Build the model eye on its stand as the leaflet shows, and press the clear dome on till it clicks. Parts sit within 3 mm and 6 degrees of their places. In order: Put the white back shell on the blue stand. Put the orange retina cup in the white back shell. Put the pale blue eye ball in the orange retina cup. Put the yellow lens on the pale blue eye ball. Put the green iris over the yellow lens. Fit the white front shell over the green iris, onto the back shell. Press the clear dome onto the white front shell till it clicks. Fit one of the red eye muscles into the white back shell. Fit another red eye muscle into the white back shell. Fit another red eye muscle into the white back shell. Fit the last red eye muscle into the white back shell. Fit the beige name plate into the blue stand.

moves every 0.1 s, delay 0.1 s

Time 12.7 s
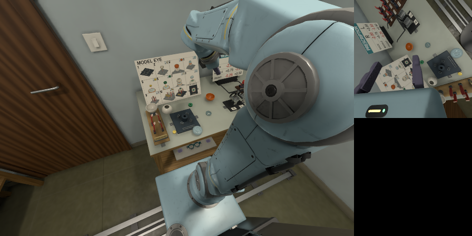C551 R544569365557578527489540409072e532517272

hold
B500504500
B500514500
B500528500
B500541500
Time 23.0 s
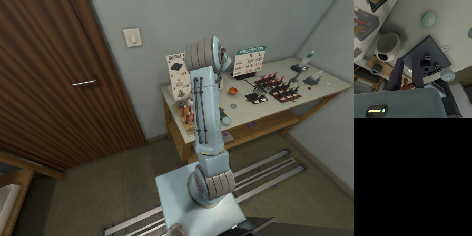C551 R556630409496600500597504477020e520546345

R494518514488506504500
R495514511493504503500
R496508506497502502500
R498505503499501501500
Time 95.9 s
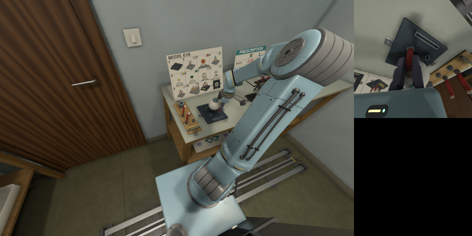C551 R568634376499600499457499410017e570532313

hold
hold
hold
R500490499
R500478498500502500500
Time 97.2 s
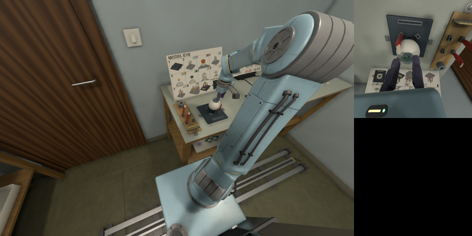C551 R555615375499600499413499450038e554523305

R472500500499532500500
R473500500500532500500
R473500500499532500500e491499503
R473501501499532500500e492500504
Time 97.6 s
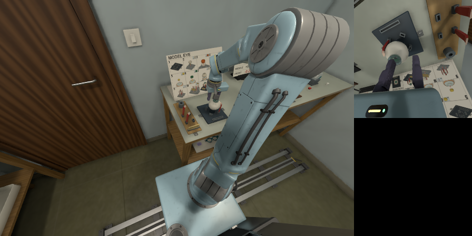C551 R543615375499600498400499497038e548523306

R473502501499532500500e490500505
R472502501499533500500e489500505
R473503502499533500500e490501506
R473504502500533500500e490502507
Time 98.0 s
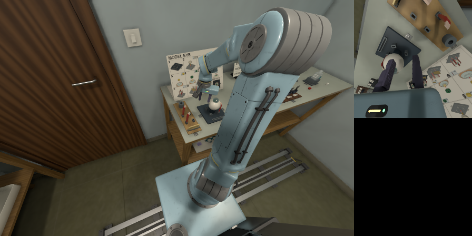C551 R532616375499600498408500540038e545523307

R472505502500532500500
R470507502499532500500
R468509503499532501500
R467510503500531501500
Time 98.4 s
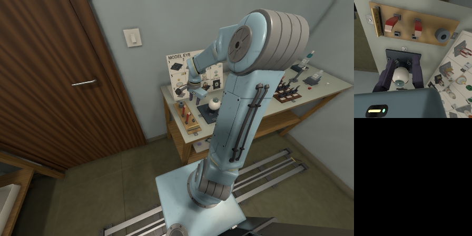C551 R517620376497600497443501582038e538524312

R470510502500524500500
R477509502500515500500
R486506501500508501500
R494503500500504501500
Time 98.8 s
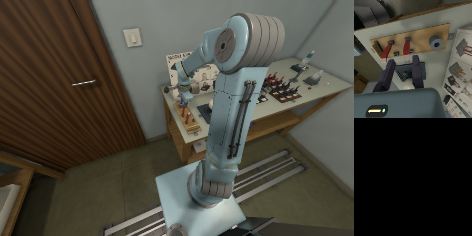C551 R507623377497600498465501594038e535525315

hold
hold
hold
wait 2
R504507497
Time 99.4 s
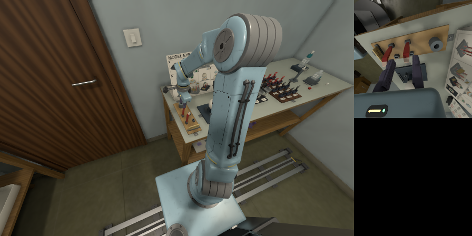C551 R507624377496600498467500594038e534525316

R507515493499499501500
R505520495
R501522498
R499519499
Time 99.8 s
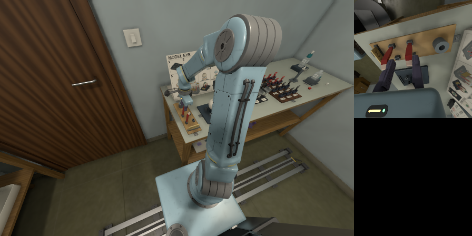C551 R509630375495600497466501594038e535527320

R499512500
R500505499
R501502498
hold
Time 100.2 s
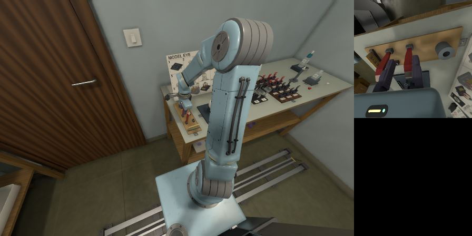C551 R508635375495600497466501594038e535528321

hold
R500499500500500500474
hold
hold
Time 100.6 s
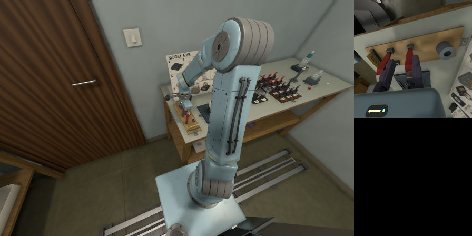C551 R509635374495600497466501594035e535528321

hold
hold
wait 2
R500500500500500500495
hold
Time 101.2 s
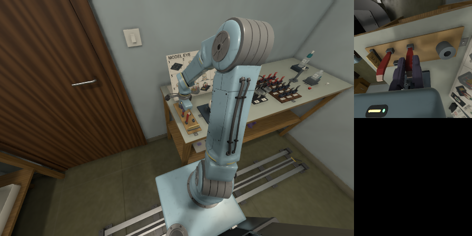C551 R509635375495600497466501594015e535528321

hold
hold
hold
R501491500
R503482501500501500500
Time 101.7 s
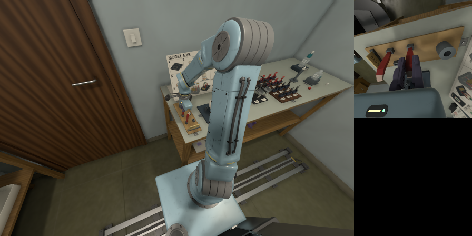C551 R509635374495600497466501594015e535528321

R510479504500505500500
R519482507500509499500e508496490
R525488509500513499500
R528493510500516499500
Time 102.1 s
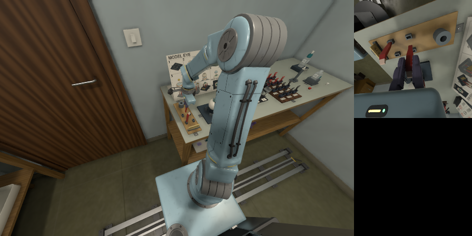C551 R515626377496600498476501597015e536526316

R527496510501517499500
R526497509501517499500
R525498509500517499500
R525500510500517498500
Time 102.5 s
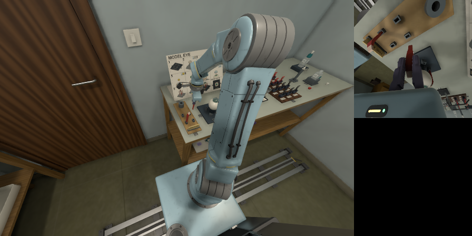C551 R526624381497600500501500600015e539525316

R525502509500517498500
R525503509500517499500
R528504511500517499500
R530506511500516499500
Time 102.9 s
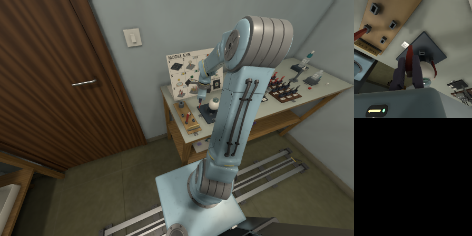C551 R539625386499600500531501595015e541527319

R527506509500512499500
R520505507500507499500
R513503505500504499500
R506501502
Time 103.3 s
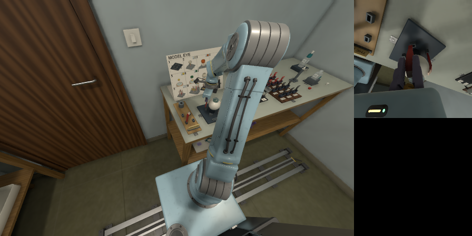C551 R548628389500600499543500590015e544529323

R501500500
R500500500
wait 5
R500501500
R501502499
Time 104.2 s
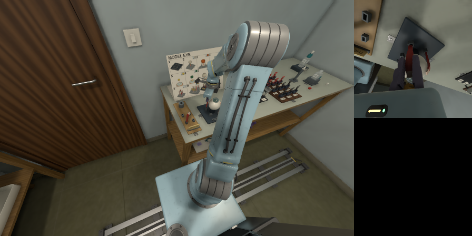C551 R549628389500600500543500590015e544529323

R502503499500500499500
R501504500
R500506500
R500506500
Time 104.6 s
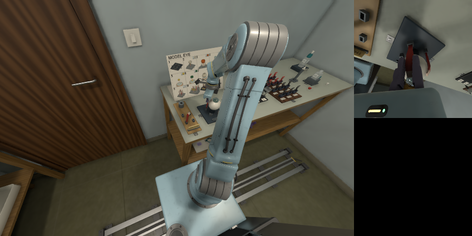C551 R549630389501600500543500590015e544530324

R500506500e504502503
R500506500
R500505500
R500505500
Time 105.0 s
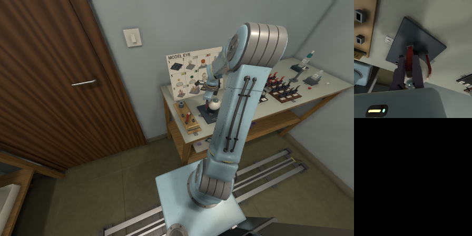C551 R549632389501600500543500590015e545531325

R500505500
R500503500
hold
hold
R500501500500500500511
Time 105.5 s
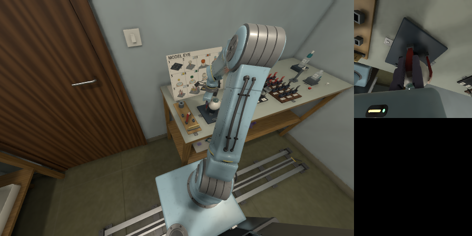C551 R549634389501600500543500590015e545531326

hold
R500500500
hold
hold
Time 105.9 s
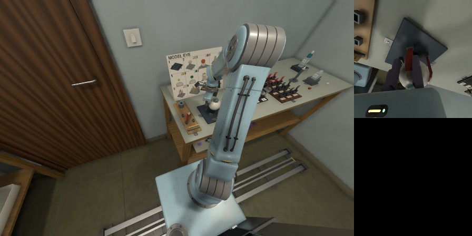C551 R549634389501600500543500590026e545531326

hold
R500489501
R500478501
R498474499500499500500
R493476496500497500500
